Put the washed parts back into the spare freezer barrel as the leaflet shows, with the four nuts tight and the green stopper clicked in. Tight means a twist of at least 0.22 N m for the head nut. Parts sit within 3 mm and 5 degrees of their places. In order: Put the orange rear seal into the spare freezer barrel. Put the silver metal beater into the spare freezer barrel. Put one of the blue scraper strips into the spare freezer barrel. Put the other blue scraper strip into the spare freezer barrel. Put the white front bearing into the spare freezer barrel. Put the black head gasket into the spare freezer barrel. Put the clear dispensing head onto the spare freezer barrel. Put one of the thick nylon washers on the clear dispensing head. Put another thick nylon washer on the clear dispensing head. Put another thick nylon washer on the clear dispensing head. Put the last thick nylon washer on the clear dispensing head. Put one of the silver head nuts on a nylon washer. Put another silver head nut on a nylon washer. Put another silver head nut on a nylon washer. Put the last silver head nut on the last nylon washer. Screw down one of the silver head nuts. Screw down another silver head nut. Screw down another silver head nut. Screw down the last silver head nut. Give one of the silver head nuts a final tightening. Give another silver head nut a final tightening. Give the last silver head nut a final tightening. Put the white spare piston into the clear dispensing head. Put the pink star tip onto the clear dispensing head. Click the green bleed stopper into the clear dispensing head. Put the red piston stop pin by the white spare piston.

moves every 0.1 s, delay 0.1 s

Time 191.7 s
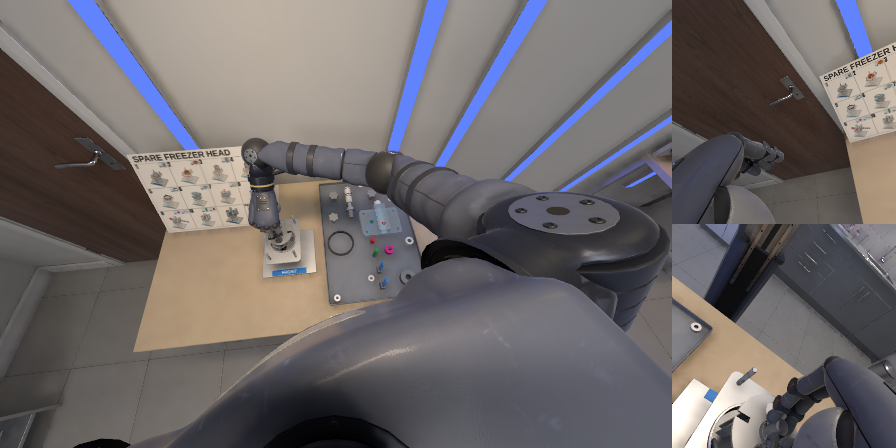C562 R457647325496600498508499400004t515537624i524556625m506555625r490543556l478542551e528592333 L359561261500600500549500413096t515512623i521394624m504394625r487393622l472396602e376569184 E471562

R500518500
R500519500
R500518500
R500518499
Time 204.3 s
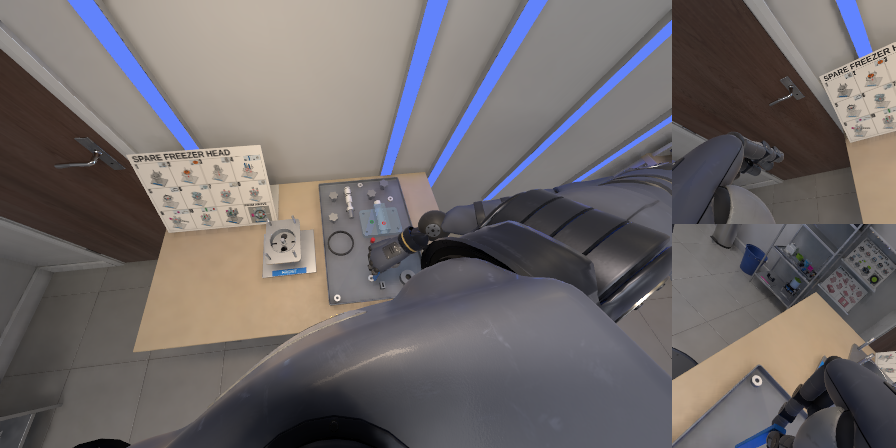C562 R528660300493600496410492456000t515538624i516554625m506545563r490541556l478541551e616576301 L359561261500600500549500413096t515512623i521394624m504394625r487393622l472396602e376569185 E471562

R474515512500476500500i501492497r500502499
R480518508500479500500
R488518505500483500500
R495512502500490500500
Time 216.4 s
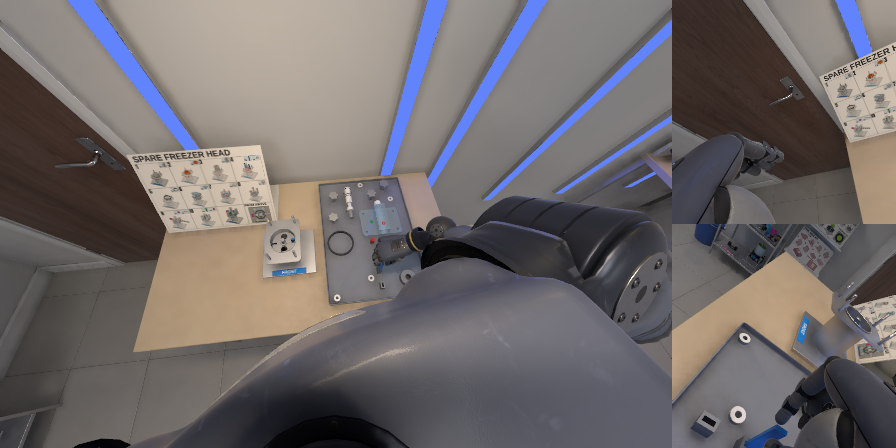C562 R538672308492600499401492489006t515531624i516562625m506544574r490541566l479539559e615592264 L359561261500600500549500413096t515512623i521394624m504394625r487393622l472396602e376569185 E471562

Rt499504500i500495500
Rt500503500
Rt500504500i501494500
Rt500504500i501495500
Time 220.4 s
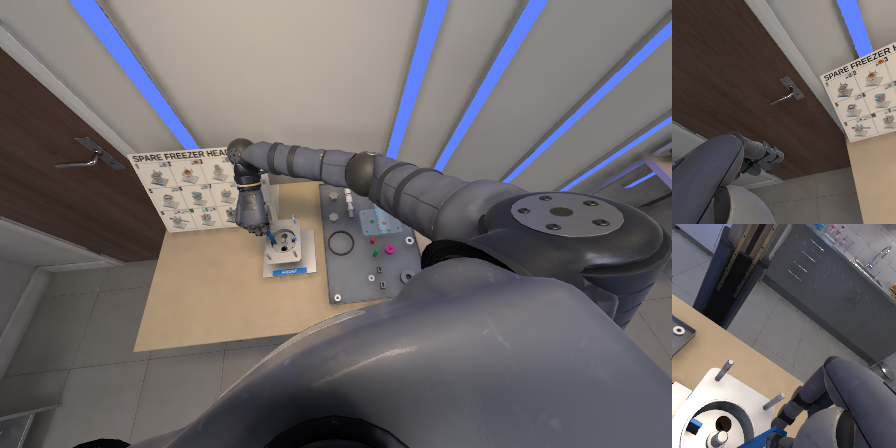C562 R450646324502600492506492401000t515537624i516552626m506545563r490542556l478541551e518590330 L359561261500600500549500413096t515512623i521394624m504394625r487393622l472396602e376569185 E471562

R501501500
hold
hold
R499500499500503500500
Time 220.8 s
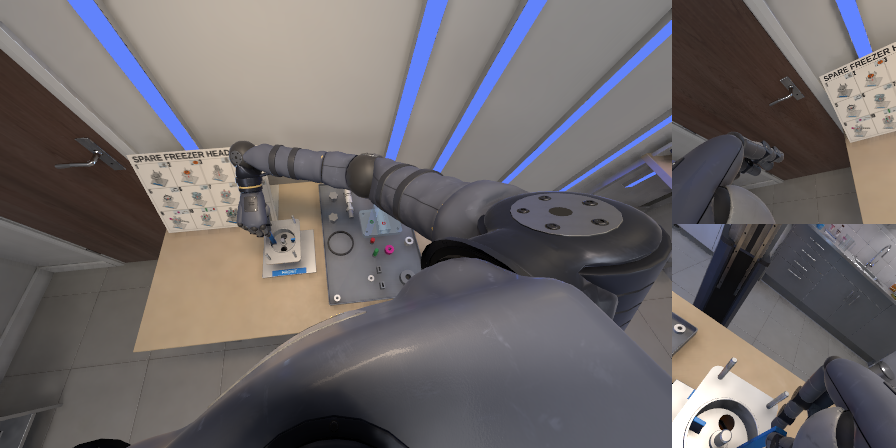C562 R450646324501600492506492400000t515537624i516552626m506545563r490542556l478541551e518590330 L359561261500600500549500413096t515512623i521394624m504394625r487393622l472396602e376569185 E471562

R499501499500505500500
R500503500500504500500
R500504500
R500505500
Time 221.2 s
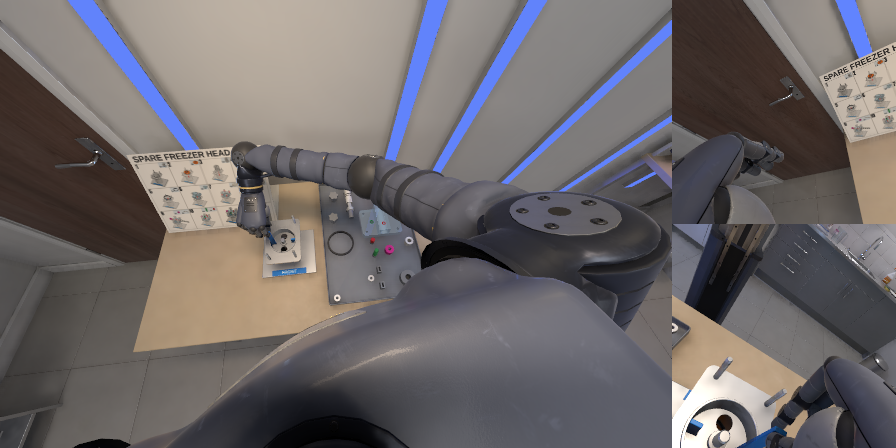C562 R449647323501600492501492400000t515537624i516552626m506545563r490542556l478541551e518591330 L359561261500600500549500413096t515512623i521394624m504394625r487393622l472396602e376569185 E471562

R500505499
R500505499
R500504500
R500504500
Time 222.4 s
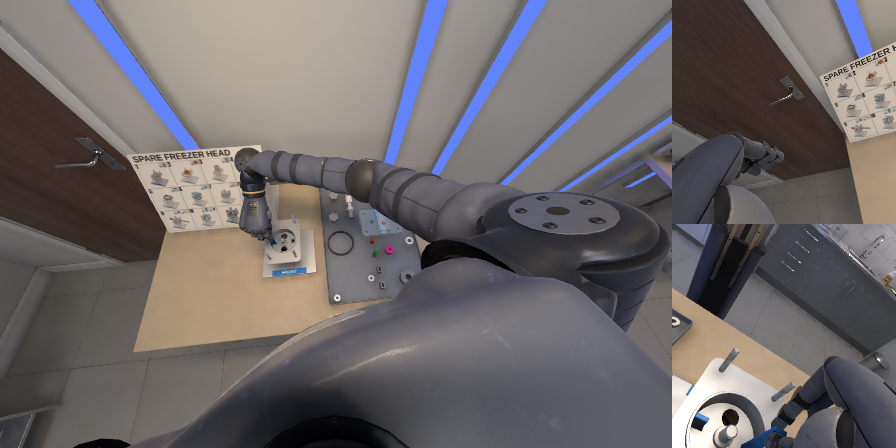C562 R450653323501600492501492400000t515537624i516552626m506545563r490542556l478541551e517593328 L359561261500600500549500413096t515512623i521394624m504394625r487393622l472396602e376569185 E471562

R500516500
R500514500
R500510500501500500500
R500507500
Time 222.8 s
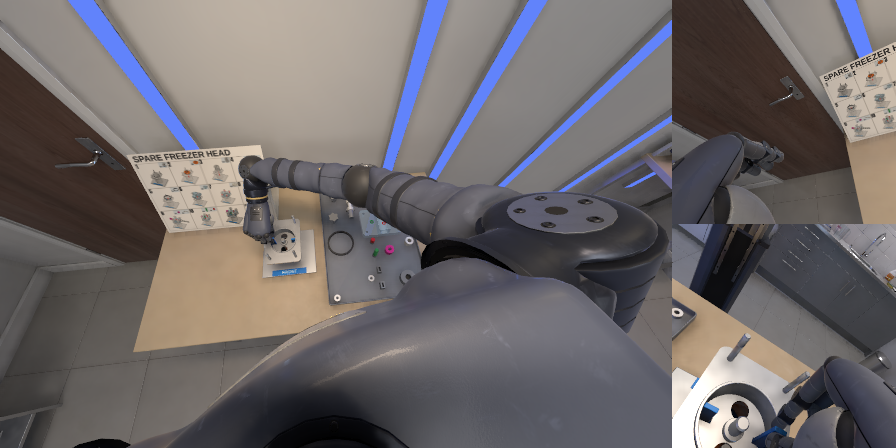C562 R450659324501600493501493400000t515537624i516552626m506545563r490542556l478541551e515594326 L359561261500600500549500413096t515512623i521394624m504394625r487393622l472396602e376569185 E471562

R501506500
hold
Rt500509497r500501499
hold
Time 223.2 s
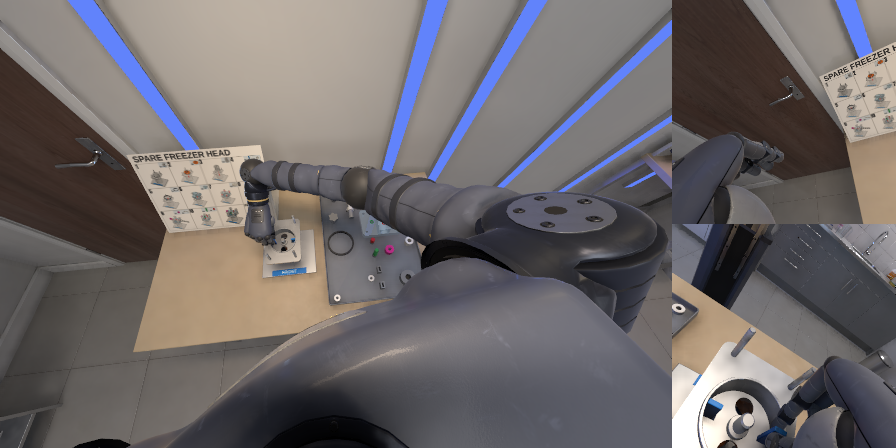C562 R450661323501600493501493400000t515537624i516552626m506545563r490542556l478541551e515594325 L359561261500600500549500413096t515512623i521394624m504394625r487393622l472396602e376569185 E471562

R500500500
Rt501506498i501494498
Rt500502499i500498499
Rt500499500i500501500
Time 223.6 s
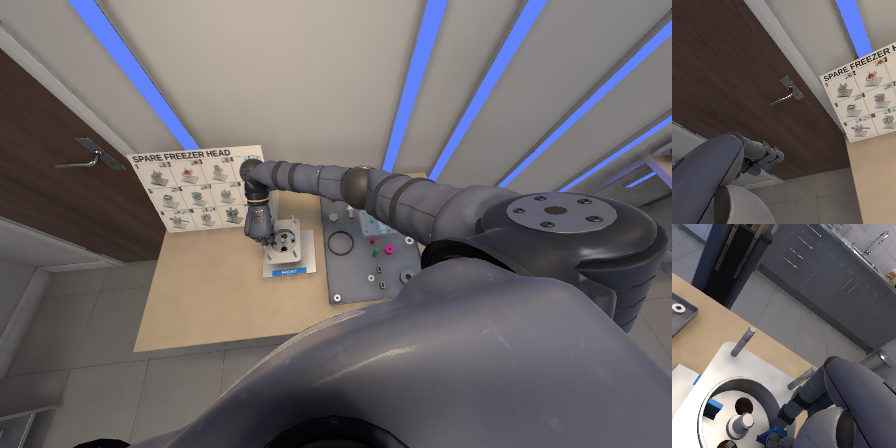C562 R450661323501600493501493400000t515537624i516553626m506545563r490543556l478541551e515594325 L359561261500600500549500413096t515512623i521394624m504394625r487393622l472396602e376569185 E471562

Rt500498500i500502500
Rt500496500i499503500
Rt500495500i499504500
Rt500493500i499508500m500498503r500498504l500500503
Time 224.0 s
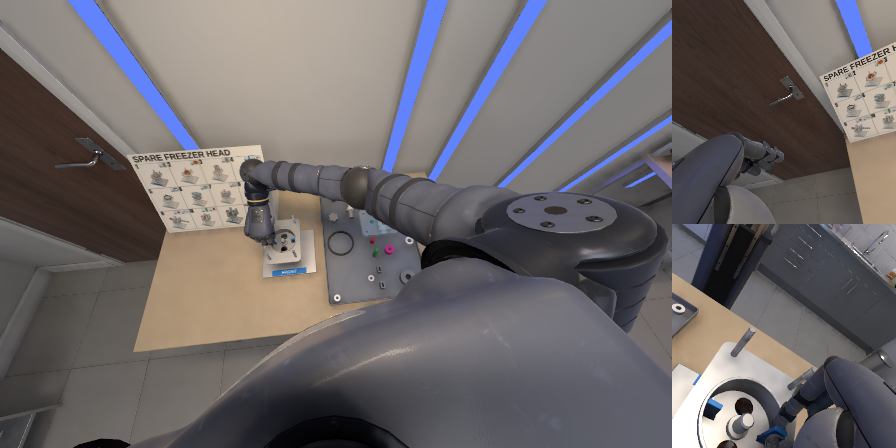C562 R450661323501600493501493400002t515533624i516555625m506545563r490543556l478541551e515594325 L359561261500600500549500413096t515512623i521394624m504394625r487393622l472396602e376569185 E471562

Rt500493501i499508500m500497505r500499504l500499503
Ri499509500m500499507r500498507l501497504
Rt499496501m500500504l501498505
Ri499508501m500500503r500500504l500500503
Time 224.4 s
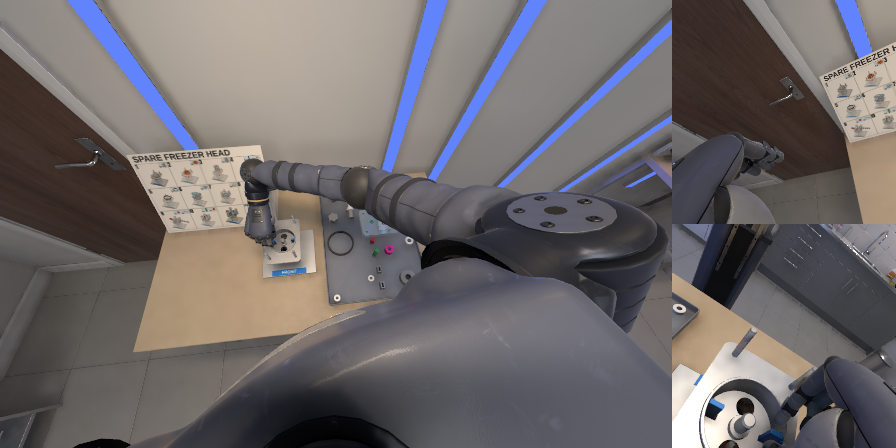C562 R450661324501600493501493400007t516529624i516559624m506543570r490540562l479539556e515594325 L359561261500600500549500413096t515512623i521394624m504394625r487393622l472396602e376569185 E471562

Rt499503500i499503501m500501505r500500504l500500504
Rt500508498i500498500m500501502r500500501l500500501
Rt500510497i500495499m500501498r500500497l501501498
Rt500508498m500500497r500500497l501501497
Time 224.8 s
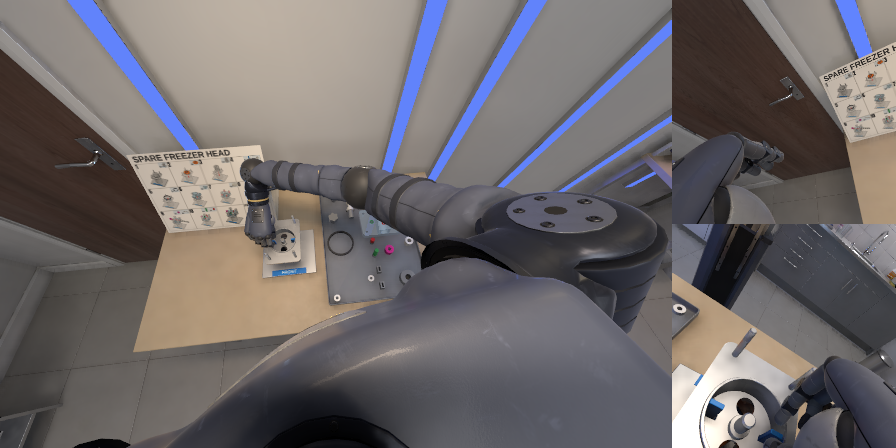C562 R449661323501600493501493400000t516535623i516558624m506544572r490540564l478539558e515594325 L359561261500600500549500413096t515512623i521394624m504394625r487393622l472396602e376569185 E471562

Rm500500497r500500497
Ri500498500m500500497r500500497l501501498
Rt499493502i499507502m500499504r500499503l500499503
Ri499507502m500499504r500500505l500499504
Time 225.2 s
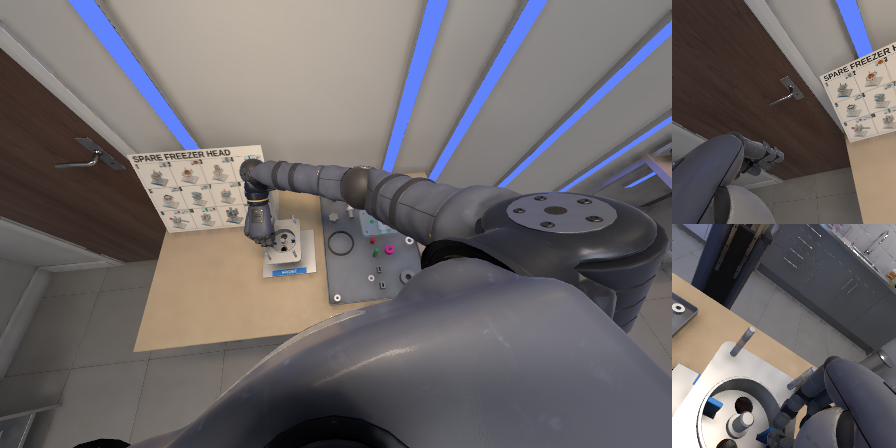C562 R450661323501600493501493400000t515536623i516556624m506543571r490540563l479540557e515594325 L359561261500600500549500413096t515512623i521394624m504394625r487393622l472396602e376569185 E471562

R501494500500502500500t500485502i499514502m500499504r500500505
R501485500500504500500t500481501i499523501m500501502
R506482500500510500500i499524500
R514486501500519500500t500491500i500511500
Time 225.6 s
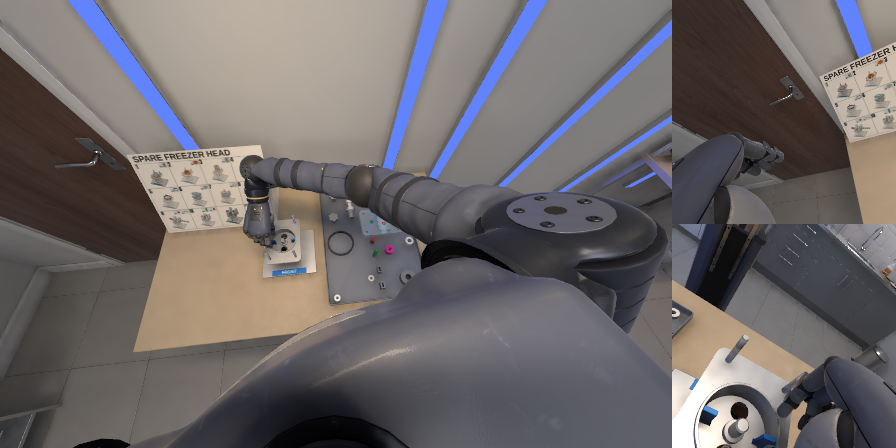C562 R452655324501600494489494401029t515518625i515580625m506543574r490540566l479539560e521595328 L359561261500600500549500413096t515512623i521394624m504394625r487393622l472396602e377569185 E471562

R521492502500524500500i500501500e550510509
R524495502500526500500i500496500
R524497502500526500500
R523499502500526500500
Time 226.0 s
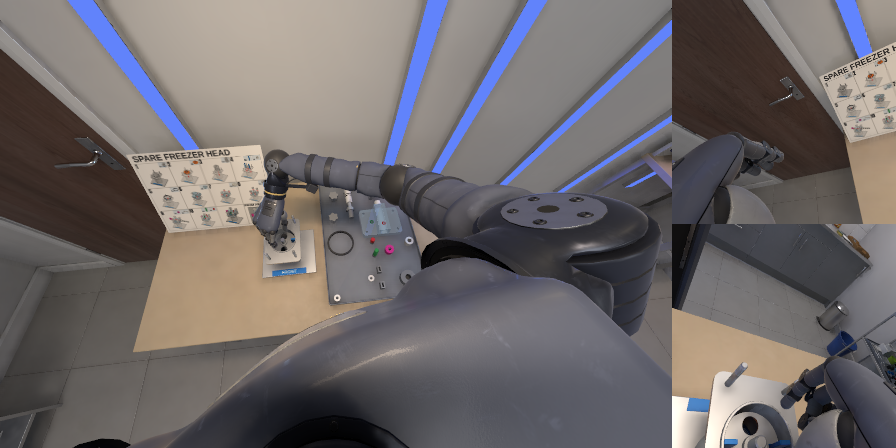C562 R460653324498600494456494410029t515516625i515578625m506543574r490540566l479539560e542599330 L359560261500600500549500413096t515512623i521394624m504394625r487393622l472396602e376569184 E471562

R523500502500526500500
R525500502500526500500
R526500502501526500500
R526501502501526500500
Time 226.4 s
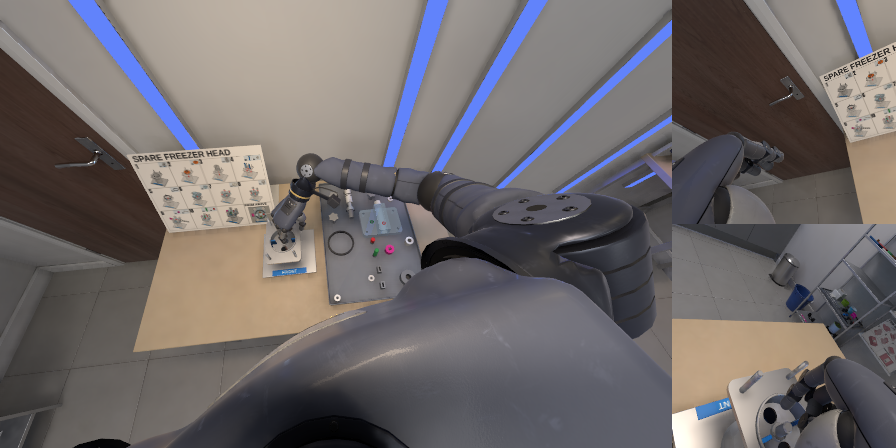C562 R471653326497600496425495434029t515516625i515578625m506543574r490540566l479539560e564601326 L359561261500600500549500413096t515512623i521394624m504394625r487393622l472396602e376569185 E471562

R526502502500526500500
R527502502500526499500
R527502503500526499500
R528503502500526500500
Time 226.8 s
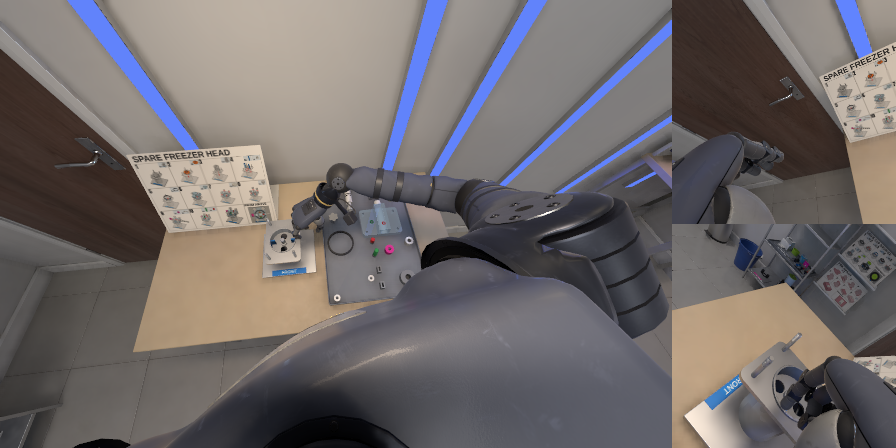C562 R482654327496600498405496469029t515516625i515578625m506543574r490540566l479539560e582599320 L359560261500600500549500413096t515512623i521394624m504394625r487393622l472396602e376569185 E471562

R529503502500526500500
R529503503500526499500
R530503503500526499500
R531504503500526499500
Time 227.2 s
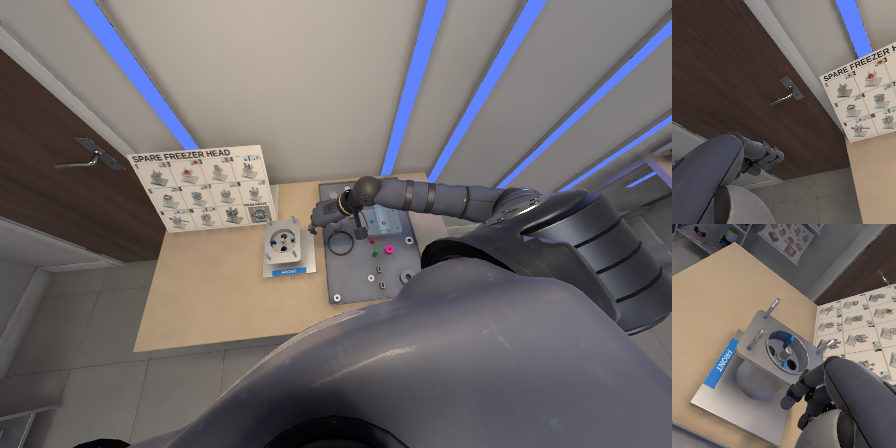C562 R497655328497600500401497513029t515516625i515578625m506543574r490540566l479539560e597595311 L359560261500600500549500413096t515512623i521394624m504394625r487393622l472396602e376569185 E471562

R532505503500526499500
R533505503500526499500
R534506503500526499500
R536507503500526499500
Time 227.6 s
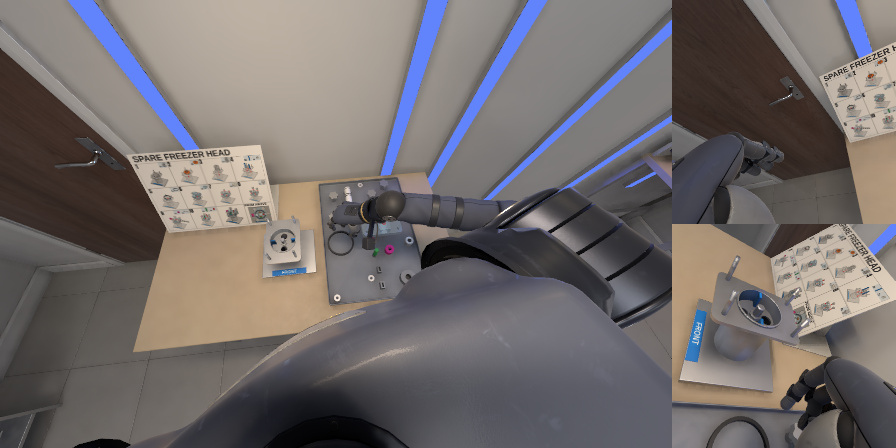C562 R510657330497600500411497546029t515516625i515578625m506543574r490540566l479539560e608592299 L359560261500600500549500413096t515512623i521394624m504394625r487393622l472396602e376569185 E471562

R538508503500526499500
R540508504500526499500
R542509504500527499500
R545511504500527499500
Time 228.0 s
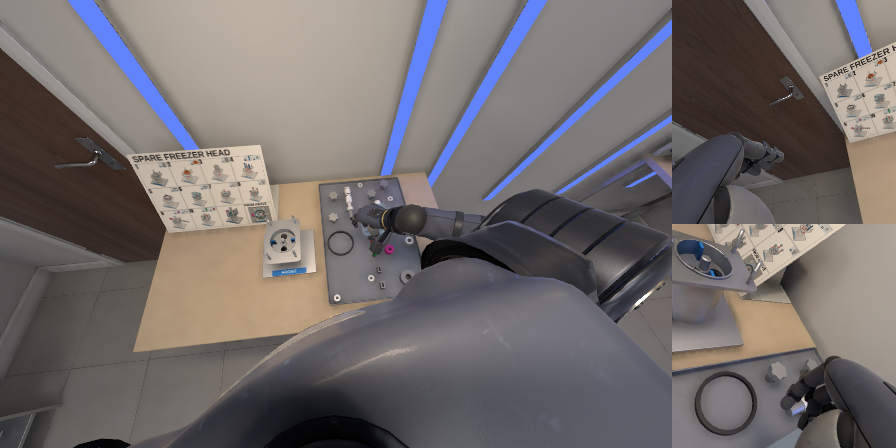C562 R527660332498600501436498577029t515516625i515578625m506543574r490540566l479539560e615590283 L359560261500600500549500413096t515512623i521394624m504394625r487393622l472396602e376569185 E471562

R547513504499526498500
R549514505499525498500
R549516505500523499500
R548518504500521499500
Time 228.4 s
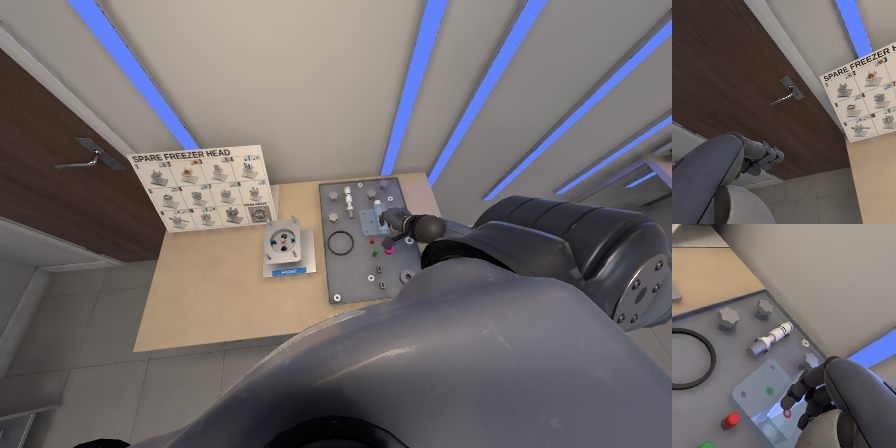C562 R550667334499600501471499596029t515516625i515578625m506543574r490540566l479539560e617589265 L359560261500600500549500413096t515512623i521394624m504394625r487393622l472396602e376569185 E471562

R546521504499519499500
R543524504499516499500
R534526503500512499500
R521526502500509500500
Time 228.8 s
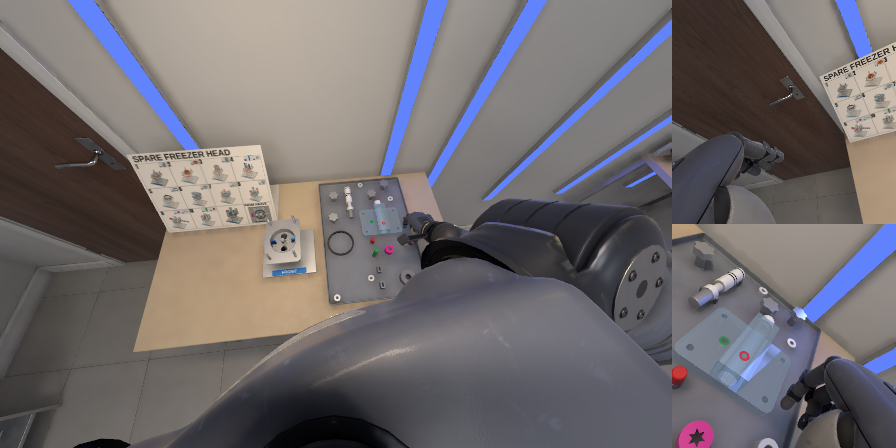C562 R567677336500600500493500600029t515516625i515578625m506543574r490540566l479539560e615591256 L359560261500600500549500413096t515512623i521394624m504394625r487393622l472396602e376569185 E471562

R510519501500505500500
R503509500
hold
hold
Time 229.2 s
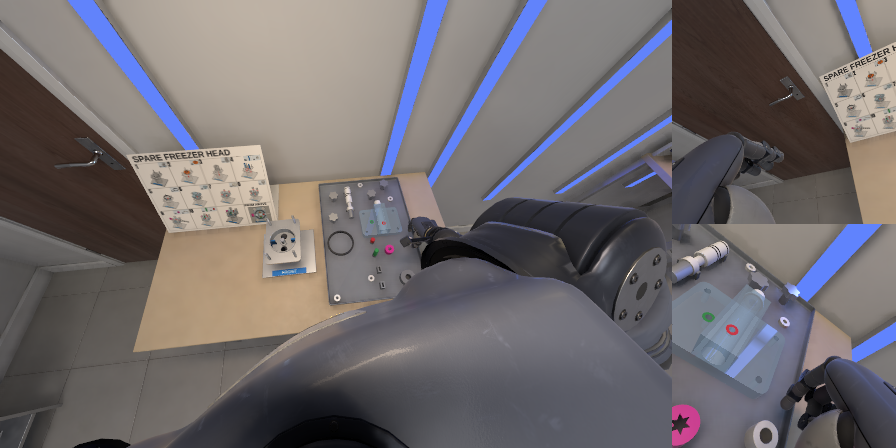C562 R569681336500600500495500600029t515516625i515578625m506543574r490540566l479539560e612594254 L359560261500600500549500413096t515512623i521394624m504394625r487393622l472396602e376569185 E471562

R500508500
R500516500t500503500i500497500e494508502
R500517500t500504499i500496500r500500499l500500499e493508502
R500513500t500502500i500498500r499500500l501500500e494507501
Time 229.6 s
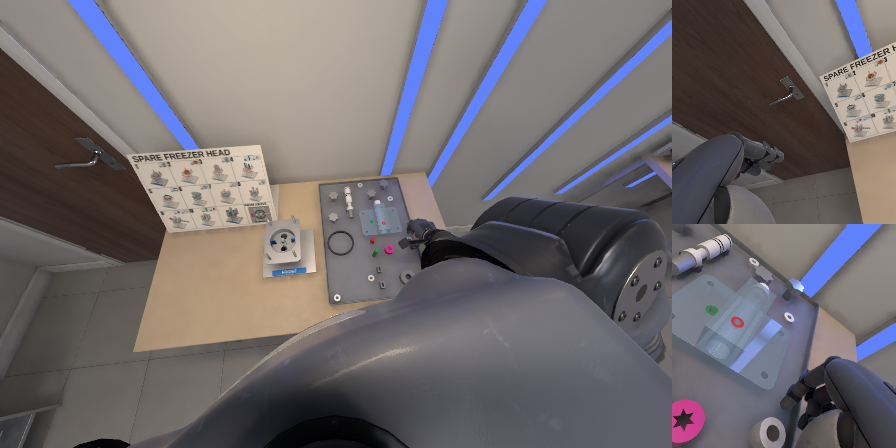C562 R569686336500600500495500600026t515518624i515576625m506543574r490540566l479539560e610597255 L359561261500600500549500413096t515512623i521394624m504394625r487393622l472396602e376569185 E471562

R500507500t500504500i500497500r500500499e496504500
Rt500499500i500500501r500500501l500500501e499502500
Ri500500501
Rt500503500i500496500
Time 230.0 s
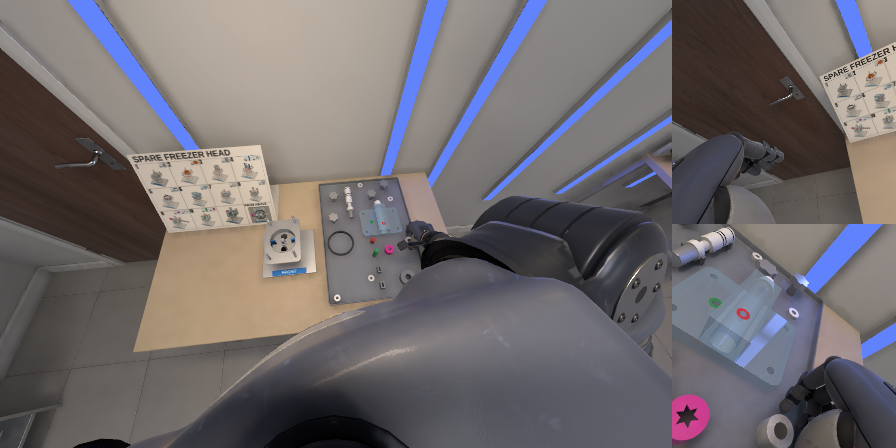C562 R569688336500600500495500600024t515519624i515575626m506543574r490540566l479539560e609598255 L359560261500600500549500413096t515512623i521394624m504394625r487393622l472396602e376569185 E471562

Rt500511500i500493499
Ri500492499
Rt500504500
Ri500499500
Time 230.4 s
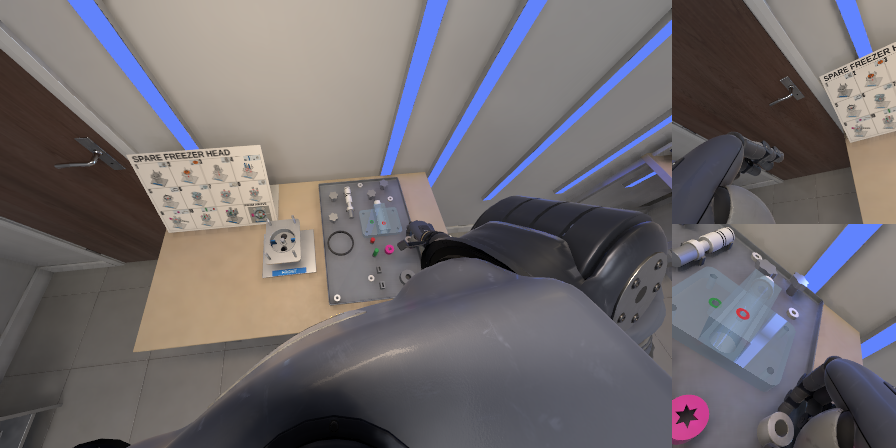C562 R569688336500600500495500600014t515527625i515569625m506543574r490540566l478539560e609598255 L359560261500600500549500413096t515512623i521394624m504394625r487393622l472396602e376569185 E471562

Rt500503499i501495499m500500499r500500499l501500499
Rt501509498i501492498m500500497r500500497l501500497
hold
Rm500500497r500500497l501500497
Rm500500497r500500497l501500497
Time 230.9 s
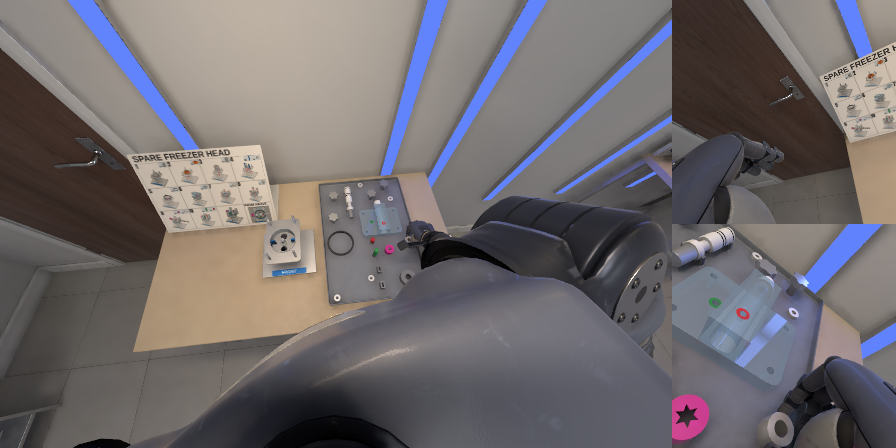C562 R569688336500600500495500600013t515528624i515568625m507544571r490540563l479539557e609598255 L359560261500600500549500413096t515512623i521394624m504394625r487393622l472396602e376569185 E471562

Rt500508498m500500497r500500497
Rm500500497r500500497l500500498
Rm500500497r500500497l500500498
R500499500
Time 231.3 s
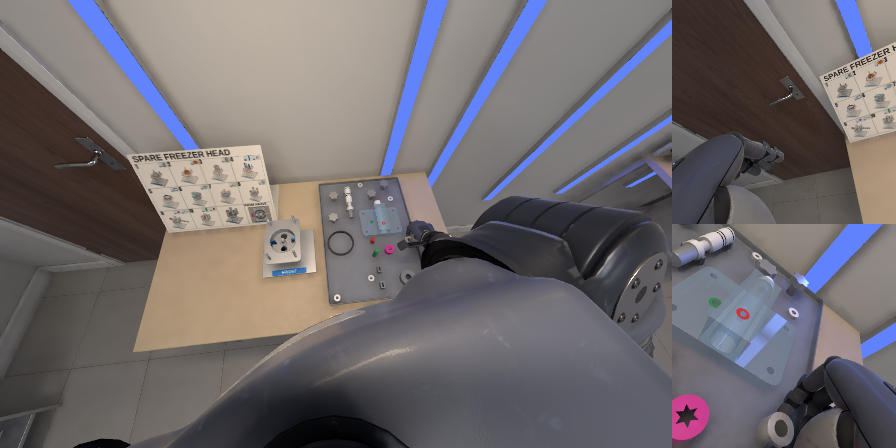C562 R569688336500600500495500600012t515528624i515568625m507544568r490540560l479539555e609598255 L359560261500600500549500413096t515512623i521394624m504394625r487393622l472396602e376569185 E471562

R500494500i501492498m500500497r500501497l500501498
R499487500500498500500
R493480499500494500500
R485475498500491500500m500501498r499501499l500501499
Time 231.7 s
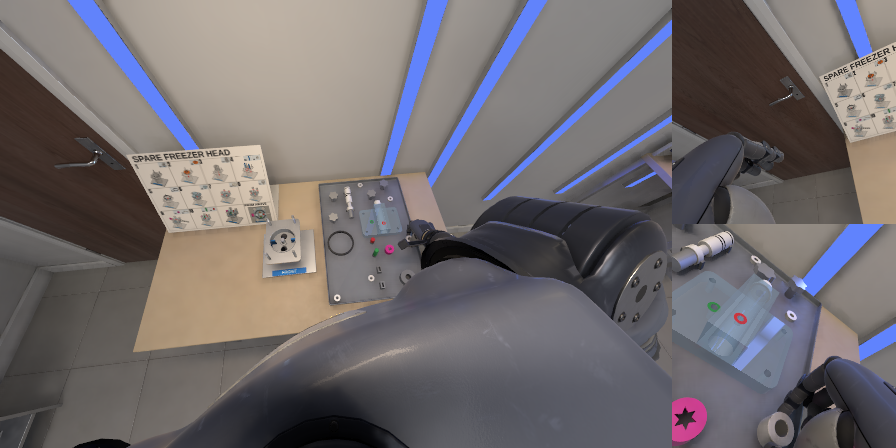C562 R567682336500600500491500600012t515528624i515568625m507544564r490541557l479540552e612594256 L359560261500600500549500413096t515512623i521394624m504394625r487393622l472396602e376569185 E471562

R474473498500488500500
R464473497500486500500e511487522
R458475496500485500500r500501499l500501499e507493525
R455478496500485500500
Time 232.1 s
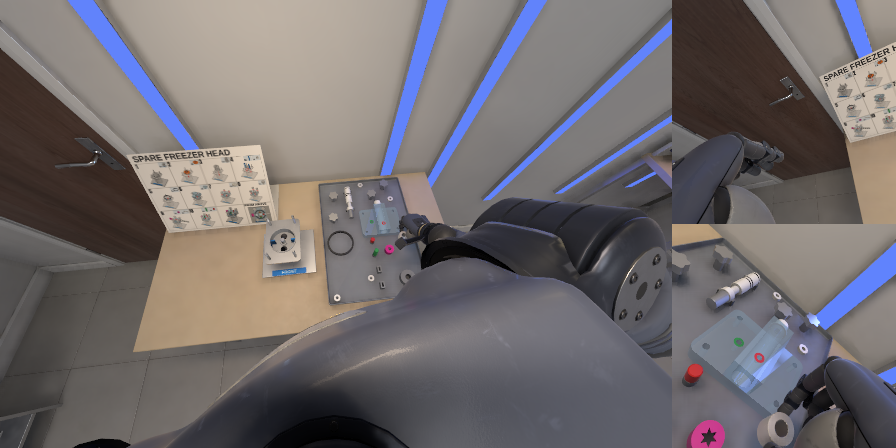C562 R555672335500600501474500597013t515528624i515568625m507545563r490541557l478541552e616590264 L359561261500600500549500413096t515512623i521394624m504394625r487393622l472396602e376569185 E471562

R454481496499486500500
R453483496499487500500
R452485495500487501500
R452486495500488501500
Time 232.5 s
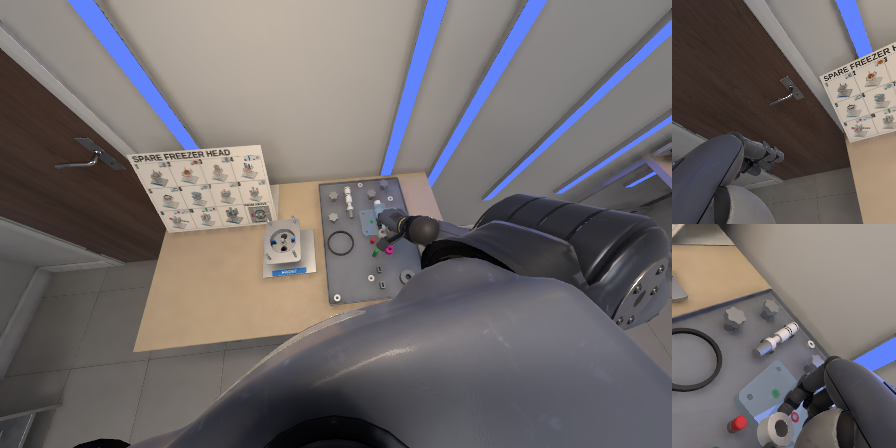C562 R532663332500600500452500588013t515528624i515568625m507545563r490542556l478542551e613595274 L359560261500600500549500413096t515512623i521394624m504394625r487393622l472396602e376569185 E471562

R452487496500489500500
R451488496500489500500
R451489496500490501500
R451490495499490501500
